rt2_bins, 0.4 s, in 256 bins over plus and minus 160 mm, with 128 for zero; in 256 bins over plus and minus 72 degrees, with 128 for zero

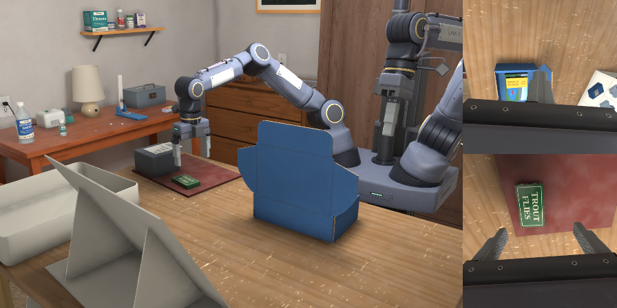R 563 -400 102, 0 0 -100, -99 14 0, 104. L 537 201 291, 26 2 -97, 96 5 26, 0. Base. Camera 1479 532 570, -72 -61 -33, -64 77 -1

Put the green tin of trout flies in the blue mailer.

0 130 116 98 129 128 127 13 128 128 128 128 128 128 254 128 128 128
